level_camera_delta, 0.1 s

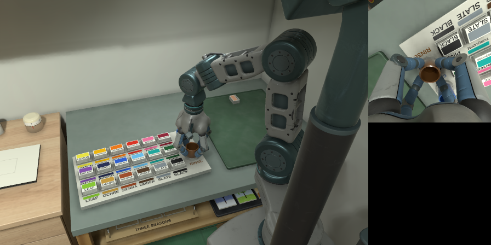R 29 720 782, -1 100 0, -59 0 81, 41, tips 0 -29 158, 29 0 157, 0 32 158, -30 0 158. Base. Camera 774, 0 62 79, 100 0 0

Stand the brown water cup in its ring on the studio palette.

R500500500500500500508t500495500i505500500m500505500r495500500 B500500500
